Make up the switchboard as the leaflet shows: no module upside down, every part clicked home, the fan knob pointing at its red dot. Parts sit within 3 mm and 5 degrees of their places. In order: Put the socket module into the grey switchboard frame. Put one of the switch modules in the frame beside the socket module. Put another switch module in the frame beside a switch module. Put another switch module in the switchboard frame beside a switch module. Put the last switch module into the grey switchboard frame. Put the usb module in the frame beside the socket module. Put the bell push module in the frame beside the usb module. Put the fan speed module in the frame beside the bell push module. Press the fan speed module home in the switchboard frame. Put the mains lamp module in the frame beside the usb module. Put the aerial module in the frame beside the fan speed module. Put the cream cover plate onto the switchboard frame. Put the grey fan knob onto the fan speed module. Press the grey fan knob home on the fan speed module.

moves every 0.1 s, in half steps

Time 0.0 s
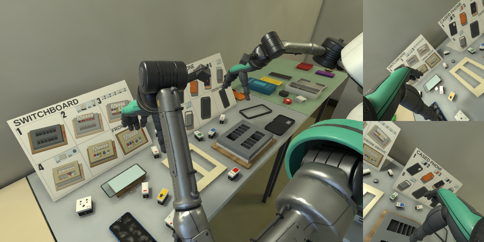C535 R550596437500600501441500581096t515488623i521606624m504606625r487607622l472604602e640566453 L480582353500600500559500419096t515512623i521394624m504394625r487393622l472396602e514591275

hold
hold
R500502496496500500500
R501506490490500504500e506500501
R500510484484502505500e511496503
R499512475475504506500e517494504
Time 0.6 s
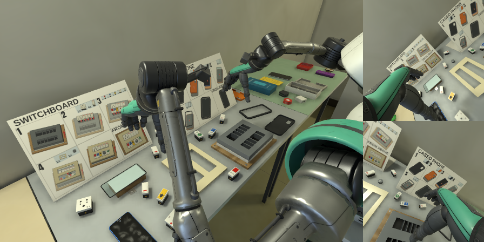C535 R550598434498600492442505581096t515488623i521606624m504606625r487607622l472604602e641566454 L480582353500600500559500419096t515512623i521394624m504394625r487393622l472396602e514591275

R499514468467504508500e517498504 L502498499
R501514460460508508500e522496505
R501514452454512509500e521494504
R502506445445516510500e529494506
R502500442436520511500e534494505
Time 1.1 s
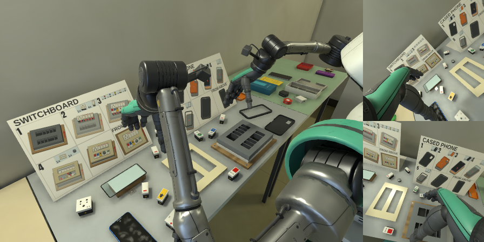C535 R550600420487588454448534579096t515488623i521606624m504606625r487607622l472604602e646564455 L480582353500600500559500419096t515512623i521394624m504394625r487393622l472396602e514591275

R503490440428526509500e539496506
R501476441421532509500e537492503
R499462444414538506500e543496504
R493446455406544504500e544496503
R489432471400552501500e543498502
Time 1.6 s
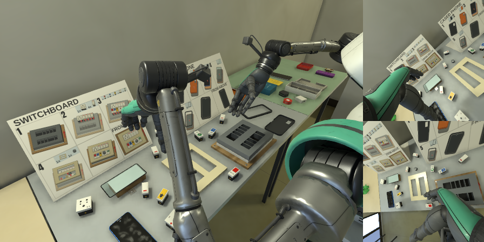C535 R548590404459533415467582547096t515488623i521606624m504606625r487607622l472604602e657563456 L480582353500600500559500419096t515512623i521394624m504394625r487393622l472396602e514591275

R486422492395558497500e548500501
R483412515391562494500e551498499
R482414544385564493500e553500498
R482418574382568490500e552500496
R486434603377570486500e552504496
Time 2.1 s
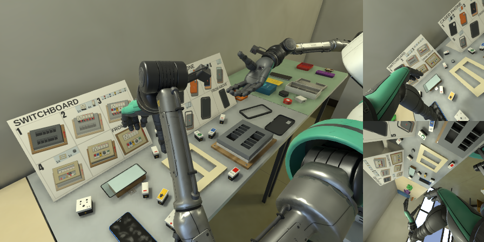C535 R541566416416465458478592466096t515488623i521606624m504606625r487607622l472604602e669562455 L480582353500600500559500419096t515512623i521394624m504394625r487393622l472396602e515590275

R496452627374572486500e551508495
R508474643375572487500e553508491 Le500496500
R524500650375572487500
R539526652377572486500
R553550644379570490500
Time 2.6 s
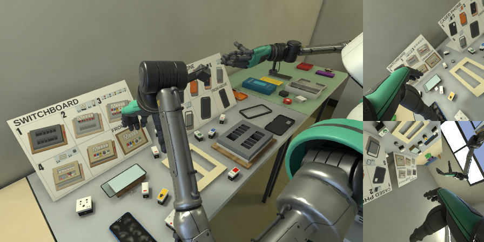C535 R547565457418484554443522421096t515488623i521606624m504606625r487607622l472604602e682563453 L480582353500600500559500419096t515512623i521394624m504394625r487393622l472396602e515590275

R567570628382570490500
R579590609388570489500
R587598585395568489500
R590602562400566491500
R593602541403566491500
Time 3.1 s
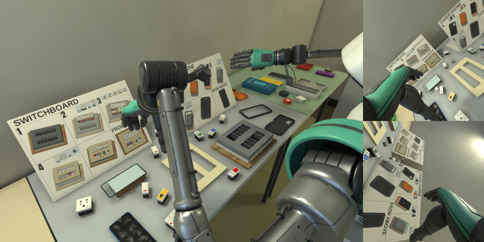C535 R570592481462559572408471475096t515488623i521606624m504606625r487607622l472604602e693567449 L480582353500600500559500419096t515512623i521394624m504394625r487393622l472396602e515590275

R595596524409566493500e534512484
R594588508414564494500e533510482
R588574495422562496500e529510482
R578566485431556495500e523510484
R566554481442548493500
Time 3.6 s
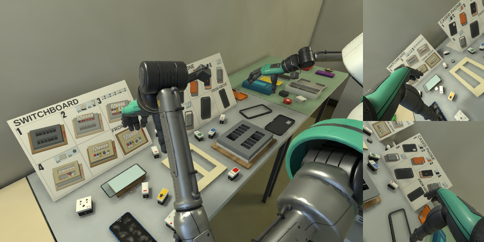C535 R594615479493596526413482545096t515488623i521606624m504606625r487607622l472604602e702570445 L480582353500600500559500419096t515512623i521394624m504394625r487393622l472396602e515590275

R553540479454540493500
R541530479464532494500
R531520481474524495500
R520512487483514496500
R509506495492506498500
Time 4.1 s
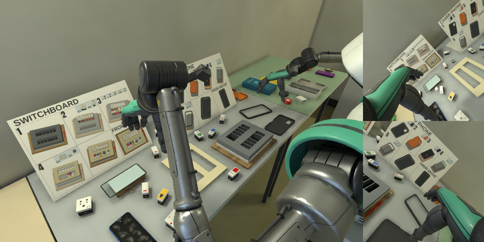C535 R603621474500600500425499566096t515488623i521606624m504606625r487607622l472604602e705572443 L480582353500600500559500419096t515512623i521394624m504394625r487393622l472396602e515590275

hold
hold
R500498500
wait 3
L498500501
L497502502502498499500
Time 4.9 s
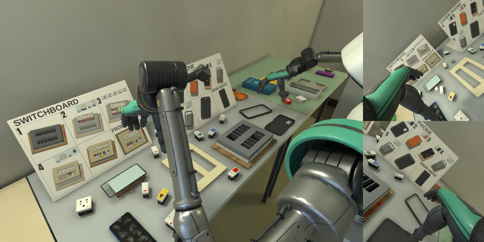C535 R603621474500600500425500566096t515488623i521606624m504606625r487607622l472604602e705572443 L480582353500600500559500420096t515512623i521394624m504394625r487393622l472396602e515590275

L493504504501496497500
L490508506501494494500e495504508
L489512509503494493500e495508508
L486514511503492493500e495510508
L481518511502488492500e493506511
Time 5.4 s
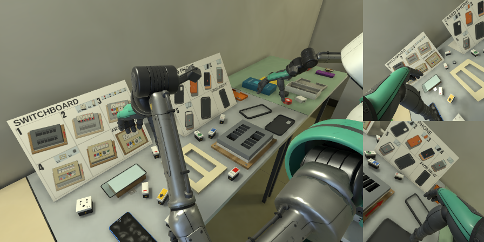C535 R603621474500600500425500566096t515488623i521606624m504606625r487607622l472604602e705572443 L477585355505600502564498423096t515512623i521394624m504394625r487393622l472396602e514591276

L478518514504486491500e492508514
L475522517504486488500e493506511
L474526518503486489500e491502515
L473530521503484489500e490506518
L470532523503480489500e490506518
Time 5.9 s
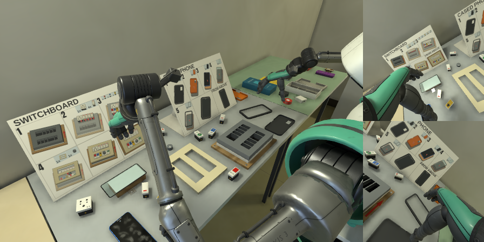C535 R603621474500600500425500566096t515488623i521606624m504606625r487607622l472604602e705572443 L470592361515599507574493433096t515512623i521394624m504394625r487393622l472396602e511593280

L468536524502480487500e490504518
L468538524500480488500e490506518
L468538524501478490500e489504521
L465542524499476491500e489504521
L464542522498476492500e489502521
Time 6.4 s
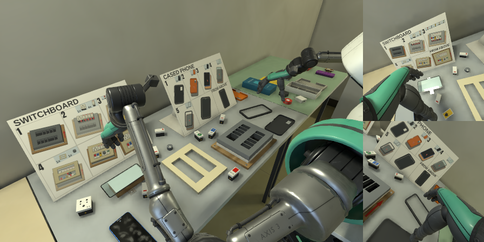C535 R603621474500600500425500566096t515488623i521606624m504606625r487607622l472604602e705572443 L462602367524597510584484448096t515512623i521394624m504394625r487393622l472396602e509593285

L463544520496474493500e489500521
L462544519496474493500e489498521
L463544516495474496500e489496521
L461544512493474497500e489492521
L459542506493472500500e490488518
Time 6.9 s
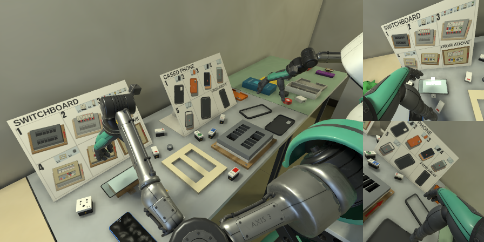C535 R603621474500600500425500566096t515488623i521606624m504606625r487607622l472604602e705572443 L452614372527596511593477470096t515512623i521394624m504394625r487393622l472396602e505592291

L458540500492472502500e492488517
L457538496492474502500e492486514
L457534491491474505500e492484514
L457532487493474507500e493486511
L456526482491474508500e495486510
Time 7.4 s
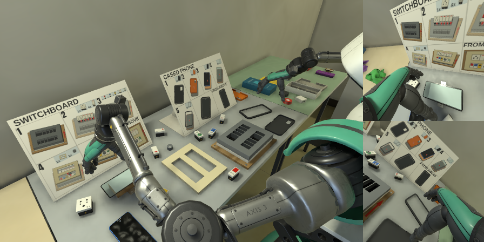C535 R603621474500600500425500566096t515488623i521606624m504606625r487607622l472604602e705572443 L441623370521597509598479494096t515512623i521394624m504394625r487393622l472396602e503589295

L456524478491474508500e496486509
L458520474492476510500e495484510
L459516471493478511500e495484508
L460512468493480511500e498486504
L462508469493480511500e498486504
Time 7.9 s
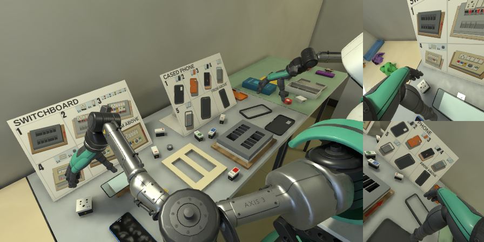C535 R603621474500600500425500566096t515488623i521606624m504606625r487607622l472604602e705572443 L429627363511599506598488516096t515512623i521394624m504394625r487393622l472396602e502585297

L467506469492482510500e499488503
L470504469494484509500e499490503
L472502470495486510500e498488501
L476500472496488509500
L481500477497490507500
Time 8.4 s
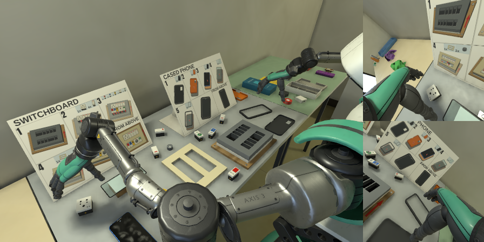C535 R603621474500600500425500566096t515488623i521606624m504606625r487607622l472604602e705573443 L421628356503600502596497529096t515512623i521394624m504394625r487393622l472396602e502582298

L484498482496492505500
L489498486496494505500
L493498493e502492499
hold
hold
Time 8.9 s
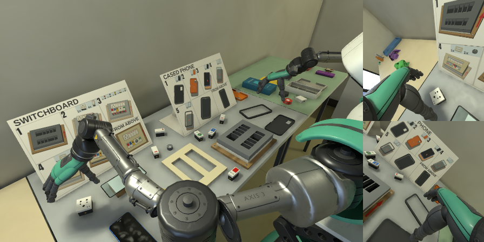C535 R603621474500600500425500566096t515488623i521606624m504606625r487607622l472604602e705572443 L419628353500600500594500533096t515512623i521394624m504394625r487393622l472396602e502581298

L500502500500498500500
L500500500
hold
hold
Li501500500r500511501l500502501
Li502500500m501500500r500542494l502524507
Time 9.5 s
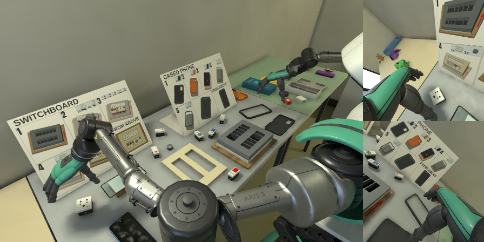C535 R603621474500600500425500566096t515488623i521606624m504606625r487607622l472604602e705572443 L419628353500600500594500534096t515512623i522394624m504394625r487399622l472397603e502581298

Lm502500500r502564467l506554496
Li502500500r503553448l507562468
Lr502525453l504539454
Lr501504475l502513464
hold
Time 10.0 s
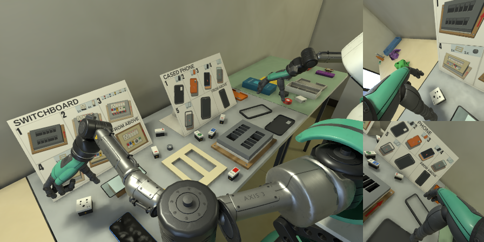C535 R603621474500600500425500566096t515488623i521606624m504606625r487607622l472604602e705572443 L419628353500600500594500534096t515512623i524395624m506394625r490460568l478461564e502581298

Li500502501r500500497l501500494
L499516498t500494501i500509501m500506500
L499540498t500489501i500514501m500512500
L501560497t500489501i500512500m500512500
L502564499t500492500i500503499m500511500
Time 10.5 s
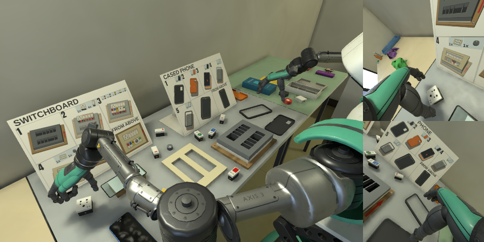C535 R603621474500600500425500566096t515488623i521606624m504606625r487607622l472604602e705572443 L419637353500600500594500534079t515501624i524409625m506405625r490460566l479461560e502583298

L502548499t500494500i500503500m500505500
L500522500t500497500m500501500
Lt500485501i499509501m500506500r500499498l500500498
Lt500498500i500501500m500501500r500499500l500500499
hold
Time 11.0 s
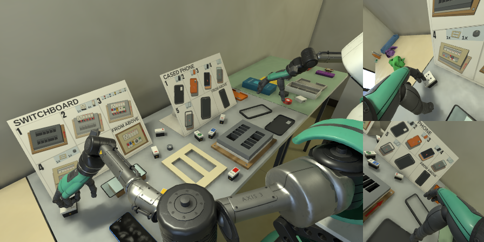C535 R603621474500600500425500566096t515488623i521606624m504606625r487607622l472604602e705572443 L419642353500600500594500534064t515491625i523413626m506412625r490459565l479461559e502584299

Lr500500501
hold
L497490499
L488476500500496500500
L467472499500492500500
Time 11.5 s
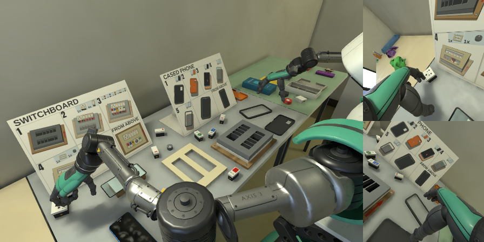C535 R603621474500600500425500566096t515488623i521606624m504606625r487607622l472604602e705572443 L417639353500600500594500535070t515496624i524411625m506410625r490459566l479461559e501584299

L437482496500490500500
L434504496500490500500
L456524497498492501500
L479526496
L493514497499498503500
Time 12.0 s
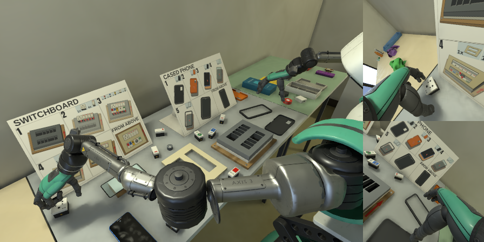C535 R602621474500600500425500566096t515488623i521606624m504606625r487607622l472604602e705572443 L406642352501600500591499541070t515496624i524411625m506410625r490459566l479461559e499586313

hold
hold
hold
L487488498507502503500
L475480494513502506500
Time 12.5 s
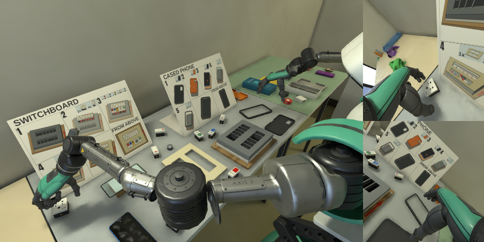C535 R603621474500600500425500566096t515488623i521606624m504606625r487607622l472604602e705572443 L404640352499600503591500541070t515496624i524411625m506410625r490459566l479461559e499586313

L471494492516502507500
L474512495516502507500
L483514496
L494506499
L500500500
hold
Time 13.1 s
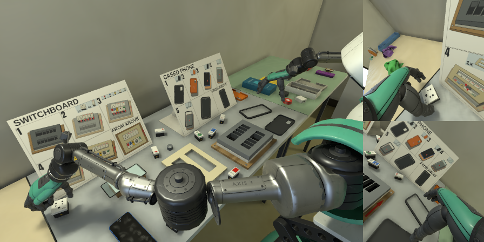C535 R603621474500600500425500566096t515488623i521606624m504606625r487607622l472604602e705572443 L399642351495599511592500540070t515496624i524411625m506410625r490459566l479461559e499587313

L500500500t500496500i500503500m500503500
L500510500500498500500t500494500i500505500m500505500
L502520499
L502526499t500495500i500505500m500505500
L502526499t500495500i500505500m501505500
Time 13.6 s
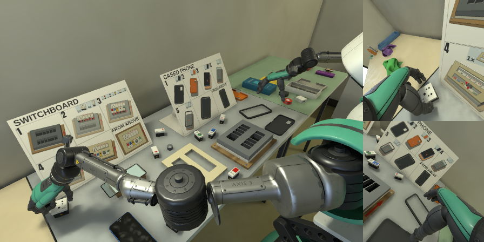C535 R603621474500600500425500566096t515488623i521606624m504606625r487607622l472604602e705572443 L400646351495599511591500541058t515489624i524417625m506416625r490459566l479461559e499588314

L500520500i500505500m501505500
L500512500t500496500i500505500m500505500
Lt500496500i500505500m500505500
Lt500496500i500505500m500505500
Lt500496500i500505500m500505500
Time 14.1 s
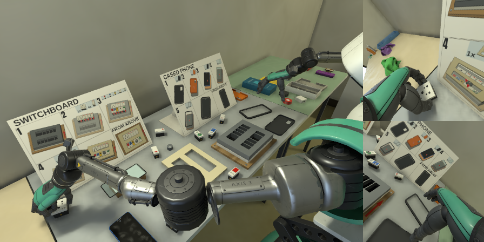C535 R603621474500600500425500566096t515488623i521606624m504606625r487607622l472604602e705572443 L400648351495599511591500541044t515483624i524424625m506424625r490459566l479461559e499589314

Lt500496500i500505500m500505500
Lt500501500i500502500m500505500
Lt500497500i500502500m500502500
Lt501488498i499505499m500504498r500500498l500500499
Lt501478496i499509498m500507497r500500497l501500497
Lt501477495i499510498m499509497
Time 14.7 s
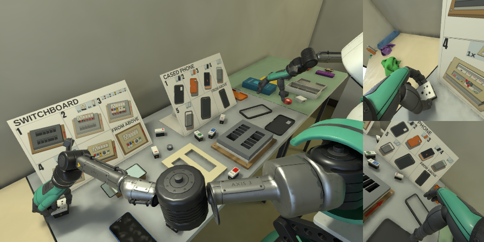C535 R603621474500600500425500566096t515488623i521606624m504606625r487607622l472604602e705572443 L400648351495599511591500541040t515481624i523427625m507427625r490460564l479461557e499589314

Lt501477495i499512497m499511497r500500497
L500494500t502478495r500500497l501499498
L500472500l501499498
L504444502501504502500r500500497l500500498e498474478
L527420514500522500500i499511498l500500498e503464444
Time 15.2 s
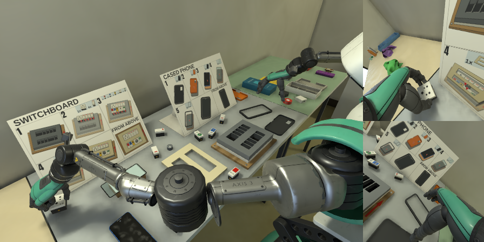C535 R602621474500600500425500566096t515488623i521606624m504606625r487607622l472604602e705572443 L400641352495599511592500538039t515482624i523428625m506427625r490460560l479460554e499587312

L554412528500542500500
L587432543502556499500r500499497l500499498
L609464555502560499500
L619488561499562498500
L621496564501564497500
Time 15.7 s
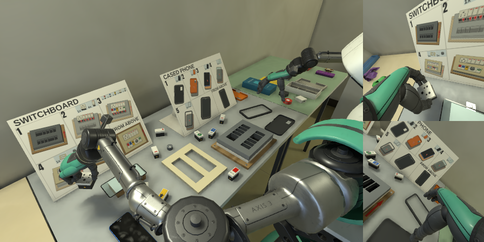C535 R603621474500600500425500566096t515488623i521606624m504606625r487607622l472604602e705572443 L425629364500599512599501489039t515481624i524427625m506427625r490459557l479460552e504582291

L623500563501564497500r500499499l500499499
L623500563501564497500
L624500565501564497500
L624500565501564497500r499499499
L621500564501564497500
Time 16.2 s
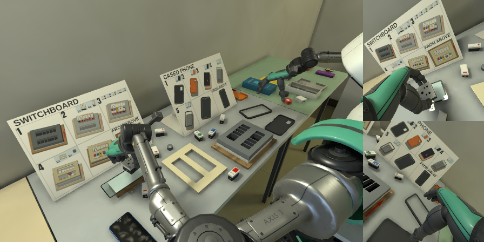C535 R603621474500600500425500566096t515488623i521606624m504606625r487607622l472604602e705572443 L457629380507599509578501437039t515481624i524427625m506427625r490458556l478459551e509580282

L621498564501564497500
L622500566501564497500
L622500566501564497500
L622500566501564497500
L624500565502562499500e478504541
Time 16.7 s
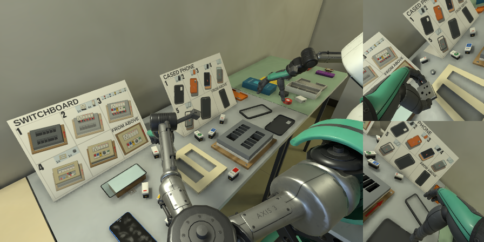C535 R603621474500600500425500566096t515488623i521606624m504606625r487607622l472604602e705572443 L489629396511599503532500405039t515481624i524427625m506427625r490457556l478459551e506582287

L624500565502562499500
L622498566502564499500
L624500565501564497500
L623498563501562497500
L623498563501562497500e482510598
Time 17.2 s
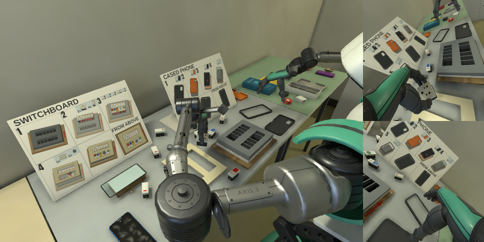C535 R603621474500600500425500566096t515488623i521606624m504606625r487607622l472604602e705572443 L521629413511599497475500403039t515481624i524427625m506427625r490457556l478459551e500584304

L621500564501562497500e489508608
L621502564502562499500e498510619
L618506562500560500500
L595512547500548500500
L565516533502532499500
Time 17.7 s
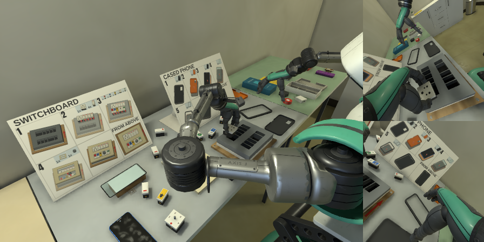C535 R603621474500600500425500566096t515488623i521606624m504606625r487607622l472604602e705572443 L550631427508599491431499427039t515481624i524427625m506427625r490457556l478459551e500587334

L532512513502516499500
L509504504
hold
hold
L501502497502500499500
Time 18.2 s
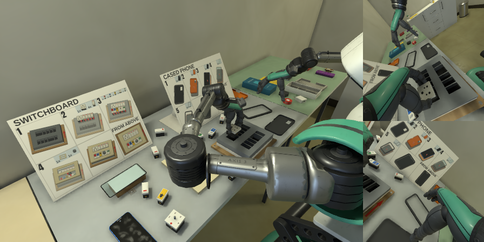C535 R603621474500600500425500566096t515488623i521606624m504606625r487607622l472604602e705572443 L552632428508599491428500430039t515481624i524427625m506427625r490457556l478459551e502589338

L500504496
L500510496500502500500
L499514498
L500514500
L500508500
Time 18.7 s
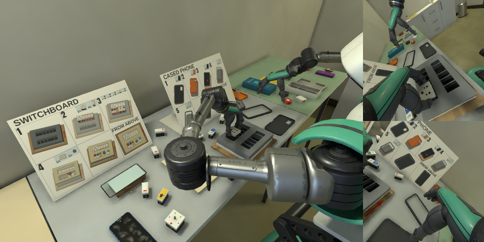C535 R603621474500600500425500566096t515488623i521606624m504606625r487607622l472604602e705572443 L552635428509599491428500431039t515481624i524427625m506427625r490457556l478459551e502590338

L500506500
L499506498
L499510498
L500514500t501478495m500510498
L500512500
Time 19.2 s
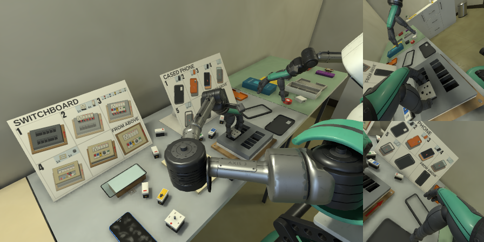C535 R603621474500600500425500566096t515488623i521606624m504606625r487607622l472604602e705572443 L552637427508599492427500431039t516482624i524427625m506427625r490457556l478459551e502591337

hold
hold
L500500500
Lt500483497i499509499m500508498
Lt500494499i500503499m500503499
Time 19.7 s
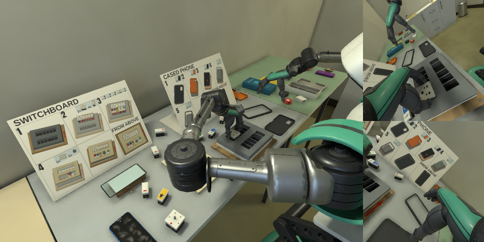C535 R603621474500600500425500566096t515488623i521606624m504606625r487607622l472604602e705572443 L552638428508599491428500431039t515481624i524427626m506427626r490457556l478459551e502591337

L500502500t500501500i500499500m500499500
L500500500t500501500i500499500m500499500
Lt500502500i500498500m500498500
L500496500t500502500i500498500m500498500
L500494500t500505500i500494500m500493500r500501501l500501501
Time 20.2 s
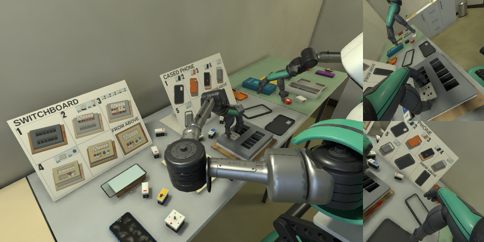C535 R603621474500600500425500566096t515488623i521606624m504606625r487607622l472604602e705572443 L552638428508599491428500431045t515485624i524424626m506424626r490457556l478459551e502592337

L500484500501500502500t500505500i500493500m500493500r501503503l501502503
L498474497500500504500r500502506l501502506e496480498
L484472482501500513500m500498499r500501504l500500504
L474480469501500521500r500500503l500500503
L474494469501500521500r500500502l500500502
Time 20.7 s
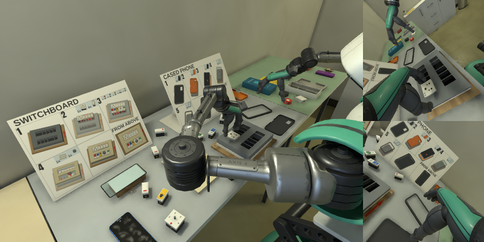C535 R603621474500600500425500566096t515488623i521606624m504606625r487607622l472604602e705572443 L548633424498600492428493431056t515489624i524418626m507418625r490460562l478460556e501587334

L479506478500502516500r500500502
L488514488r500500502l500500502
L497520495r500500502
L499522498r500500502
L500522500r500500502l501500501
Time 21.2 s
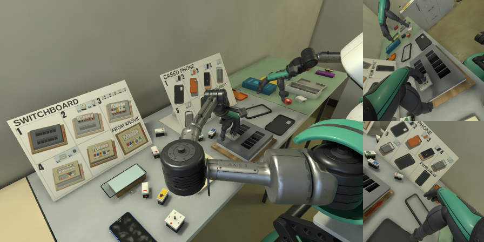C535 R603621474500600500425500566096t515488623i521606624m504606625r487607622l472604602e705572443 L545637422493599493428490431056t515489624i524418625m507418625r490460565l478460559e500587332

L500520500
L501524497
L499524498
Lm500498501
Li500497500
Li500496501m500497502
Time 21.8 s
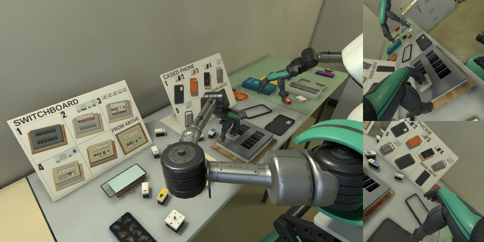C535 R603621474500600500425500566096t515488623i521606624m504606625r487607622l472604602e705572443 L546638422494600495428492431054t515489624i524420625m506420624r490460566l479461559e500588331

R500502500 L496518498496500505500t500497500i500500501m500501501
R507510493500492500500 L492498498496496505500t500496500i500501501m500500501
R518522487500486500500 L478480499498488504500t501489499i500505500m500504500r500500498l500500499
R523526481500482500500 L437472501502470503500t501482498i499510499m500509499r500500497l500500497e495478468
R524524478500482500500 L400474498507454503500t502478496i499511498m499512497e494478448
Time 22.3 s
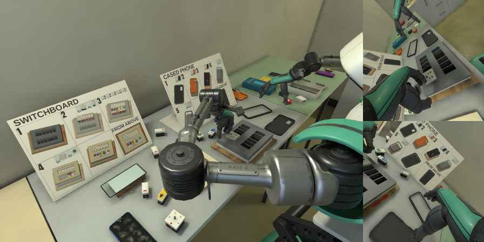C535 R606626471500600500419500558096t515488623i521606624m504606625r487607622l472604602e709575440 L537634422493600495439492421034t516476623i523427625m506426625r490460564l479460558e499586328

R517514485500488500500 L378488488508444505500t499506501i500497501m500498501r500500502l500500501e495486430
L376496482508442505500t499513502i501493501m500494501r500500502l500500502e499492433
R500500500 L376500489508442505500r500500502e501494448
L378500504509442506500i500497500r500500501l500500501e501496471
L383502527507442507500e499498503
